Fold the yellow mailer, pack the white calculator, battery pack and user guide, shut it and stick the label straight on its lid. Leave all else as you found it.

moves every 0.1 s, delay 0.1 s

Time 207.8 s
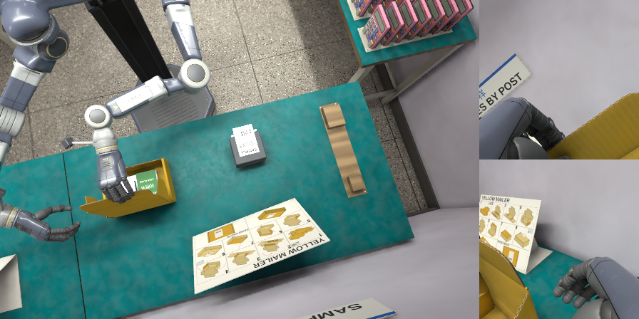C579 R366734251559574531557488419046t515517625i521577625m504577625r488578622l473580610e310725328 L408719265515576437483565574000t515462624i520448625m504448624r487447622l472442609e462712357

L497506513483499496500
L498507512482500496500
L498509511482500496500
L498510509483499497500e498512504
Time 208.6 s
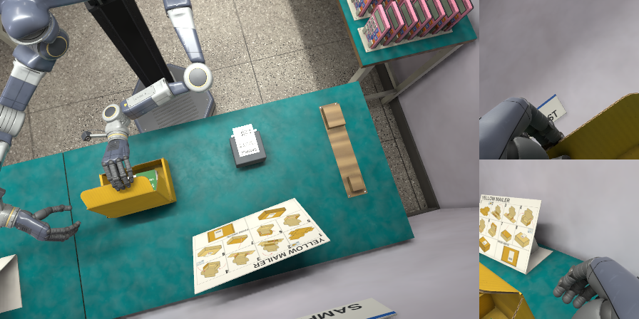C579 R366734251559574531557488419046t515517625i521577625m504577625r488578622l473580610e310725328 L406724274522532408493595532000t515460624i520447625m504447625r487447622l472442609e465724362

L500522503485499497500
L501522500488500498500
L501521498490500498500
L502520496491500498500
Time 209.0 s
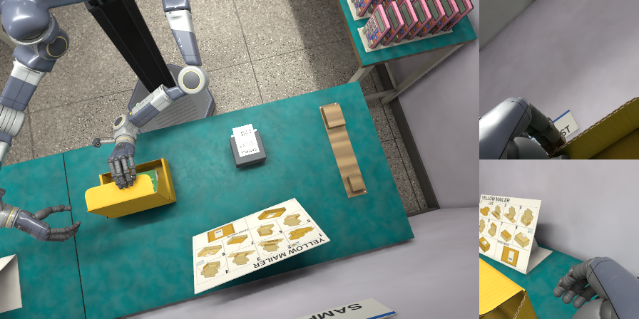C579 R366734251559574531557488419046t515517625i521577625m504577625r488578622l473580610e310724328 L406731275523511403497599511000t515460624i520448625m504447624r487447622l473445609e460729363

L503518493493500498500
L503516490495499499500
L502511493498499500500
hold
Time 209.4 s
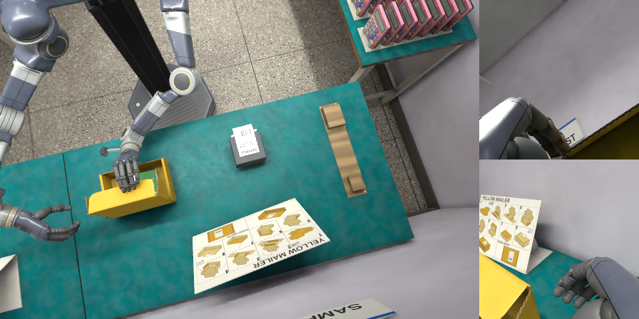C579 R366734251559574531557488419046t515517625i521577625m504577625r488578622l473580610e310724328 L406736272524498403501600498000t514460624i520447625m504446624r487447622l473445609e453732364

L501506498
hold
hold
L500500501500500500500
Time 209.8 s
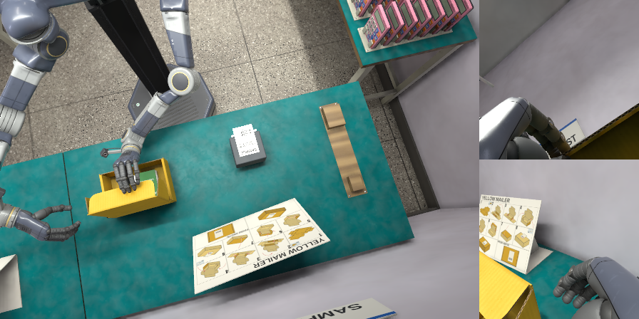C579 R366734251559574531557488419046t515517625i521577625m504577625r488578622l473580610e310724328 L406736272524498403501600498000t515460624i520447625m504446625r487447622l473445609e451732364

hold
hold
hold
L500499501500500500500
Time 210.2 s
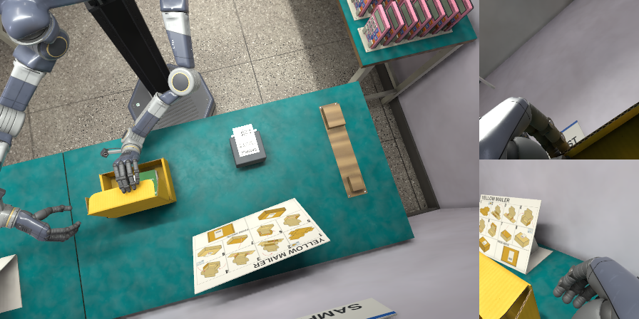C579 R366734251559574531557488419046t515517625i521577625m504577625r488578622l473580610e310724328 L406736272523496403501600497000t515460624i520447625m504447624r487448622l473445609e452732364

hold
hold
hold
Lt504476489i500512494
L501504499502500501500t502488496i500506498m500503499r501503499
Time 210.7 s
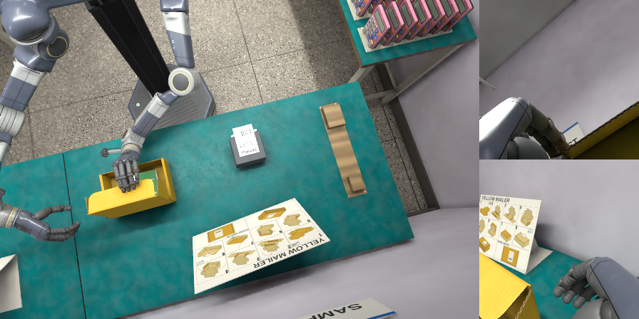C579 R366734251559574531557488419046t515517625i521577625m504577625r488578622l473580610e310724328 L406735273523495403502600496000t515460624i520448624m504447624r487448622l473445609e452732364

L501507498504500502500t500501500i500499500m500499500r500499500
L501508498t500502500i500498500m500498500r500498500l500498500
L501506498503499501500t500502500i500498500m500498500r500497500l500497500
L501503499t500503500i500498500m500498500r500497499l500495500
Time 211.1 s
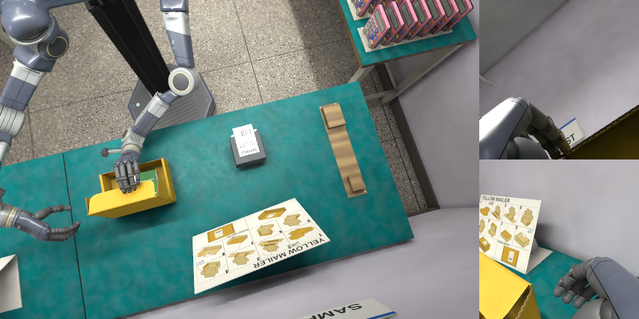C579 R366734251559574531557488419046t515517625i521577625m504577625r488578622l473580610e310724328 L406737272523499403500600499004t514462624i520444625m504444625r487445622l473444608e452733364

Lt500508500i500493500m500492500r500491499l500492500
Lt500516500i500485499m500486499r500478500l499485501
Lt500518500i501478498m501481499r501481499l499487501
Li501480498m501483499l500487500
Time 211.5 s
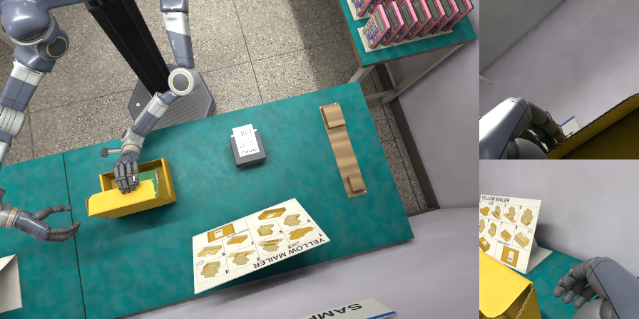C579 R366734251559574531557488419046t515517625i521577625m504577625r488578622l473580610e310725328 L406738272523500403500600500028t514474624i520431625m504431625r487429622l473432609e452733364

Li501485498m501486498r501496499l500491500
L502499501500500500500t501503500i500499501m500496500r500499500l500494500
Li500506502m499503501r500501501l500497500
L501499501i500508502m499506502
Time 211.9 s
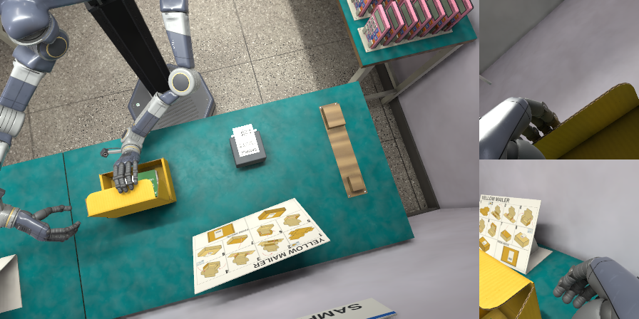C579 R366734251559574531557488419046t515517625i521577625m504577625r488578622l473580610e310725328 L406738272523500403500600500052t515483624i521416624m505417624r488420621l472419609e452733364

Lm500505501l500501500
L500494504503500501500i500503500r500503500
L499486510509500502500i500503500m500503500
L498477515512500503500
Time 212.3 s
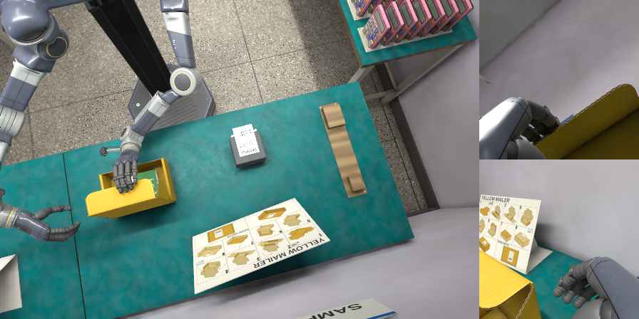C579 R366734251559574531557488419046t515517625i521577625m504577625r488578622l473580610e310725328 L406736273524504403499600504047t515484624i521422625m504422625r488422622l473420609e453732364

L497471517512500504500m500501500
L496468519513500504500i500499500r500499500
L495465521515500504500i500499500r500499500e514487497
L498471517517500504500
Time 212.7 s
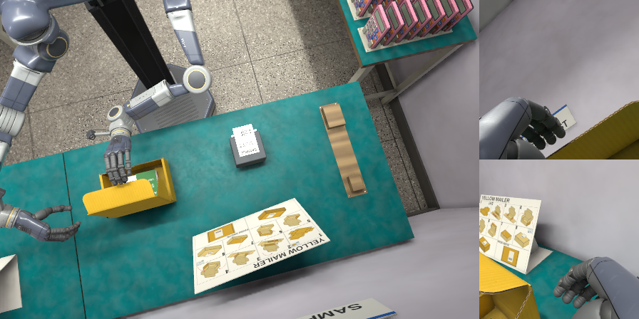C579 R366734251559574531557488419046t515517625i521577625m504577625r488578622l473580610e310725328 L405725280523525406494597524046t515484624i521423625m504423625r488422622l472420609e463729364

L502482510517501504500
L510490506516503505500
L519494505515505507500
L525495506514507508500
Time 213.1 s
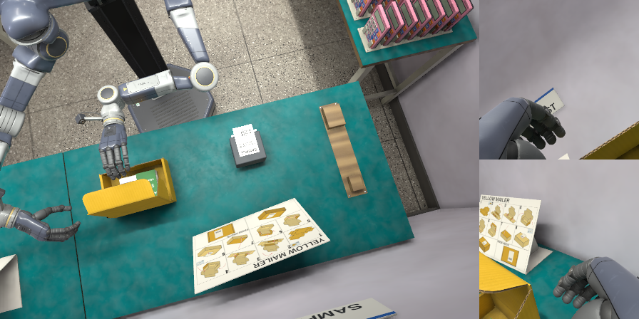C579 R366734251559574531557488419046t515517625i521577625m504577625r488578622l473580610e310724328 L407719284517550415488587548046t515484624i521423625m504423625r488422622l472420609e469725364

L528496507513509508500e536497515
L530496507512509509500e537496518
L531497507512509509500e536498522
L531497506512510509500e535497524
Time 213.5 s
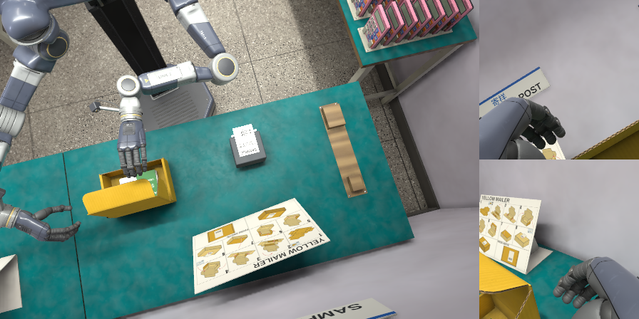C579 R366734251559574531557488419046t515517625i521577625m504577625r488578622l473580610e310725328 L418718287499567426485574566046t515484624i521423625m504423625r488422622l472420609e484725370

L530498506512510510500e534495525
L529498506511510510500e531492525
L527498505511510510500
L523498504511511510500
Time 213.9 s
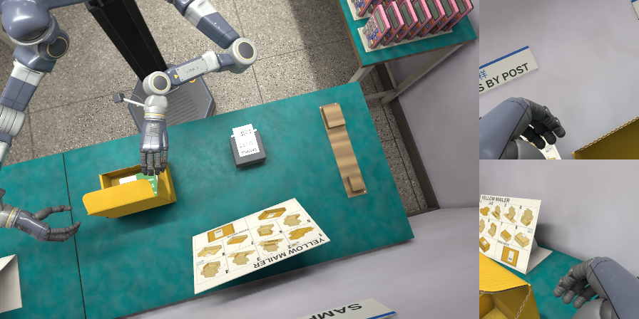C579 R366734251559574531557488419046t515517625i521577625m504577625r488578622l473580610e310725328 L431718289479577440487559580046t515484624i521423625m504423625r488422622l472420609e498723381

L519499503512511509500
L515501500512510509500
L511503496512510510500
L510507491512510510500
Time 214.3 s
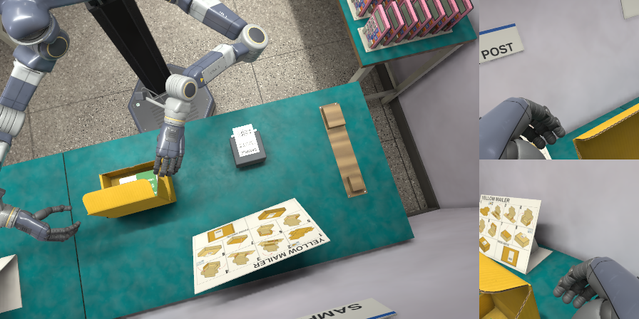C579 R366734251559574531557488419046t515517625i521577625m504577625r488578622l473580610e310725328 L437718290460582459494542590046t515484624i521423625m504423625r488422622l472420609e507716388

L510512485512510509500
L510517478512510509500
L511521473512510509500
L511523472511509509500
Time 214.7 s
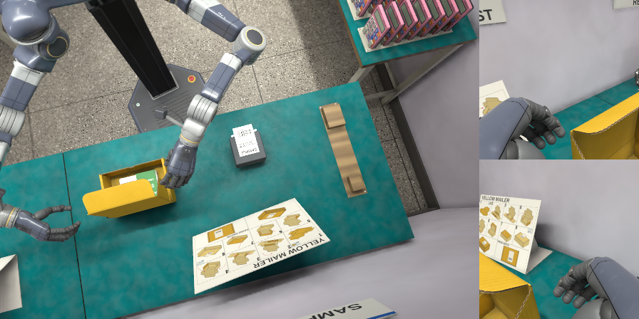C579 R366734251559574531557488419046t515517625i521577625m504577625r488578622l473580610e310725328 L442724282444581482503524597046t515484624i521423625m504423625r488422622l472420609e505715385

L510524472509508508500
L509523474507507507500
L505514485504504505500
hold
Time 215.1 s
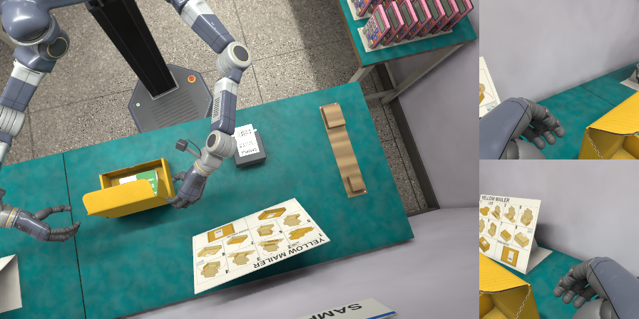C579 R366734251559574531557488419046t515517625i521577625m504577625r488578622l473580610e310725328 L445734270433574500513512598046t515484624i521423625m504423625r488422622l472420609e493716373

L502500502500500500500
hold
L501499501
hold
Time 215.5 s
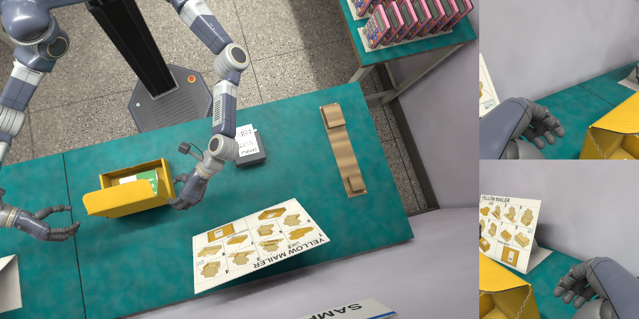C579 R366734251559574531557488419046t515517625i521577625m504577625r488578622l473580610e310725328 L445734270433574500514512598046t515484624i521423625m504423625r488422622l472420609e491716372

R502500501 L499500501
R509507504498499500500 L492507502498499499500e501503502
R517514508497499499500 L483515503497498498500
R522512510498499499500 L479513501
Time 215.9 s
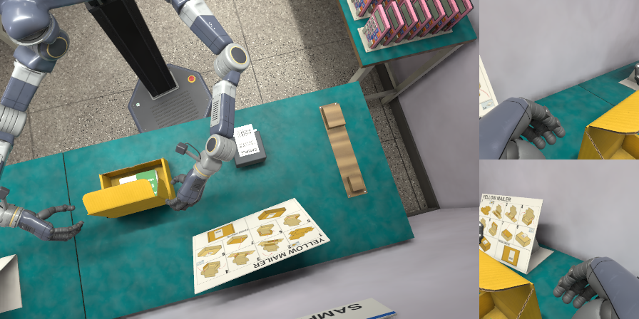C579 R368737252559575530558486420046t515517625i521577625m504577625r488578622l473580610e310726328 L442737270434575498513513598046t515484624i521423625m504423625r488422622l472420609e492717372

R523505510 L477505499498499499500
R518502511497500500500 L479502502496500499500
R511503515493500499500 L484502508493500498500
R506502518490500497500 L488503513490500497500
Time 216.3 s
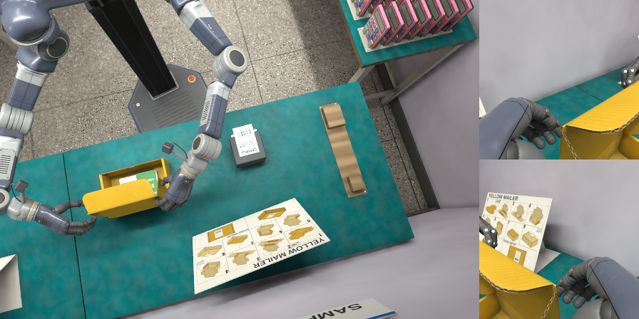C579 R377740255560575527558483421046t515517625i521577625m504577625r488578622l473580610e312732331 L433740270435576494512518598046t515484624i521423625m504423625r488422622l472420609e490720372

R503503519488500497500 L490504516488500497500
R502505519487500496500t500499499e498522524 L491505516487500497500e509517517
R502507518487500496500e501523525 L491507516487500497500e507517517
R500508517487500496500i501499500 L493508516486500497500e504520518
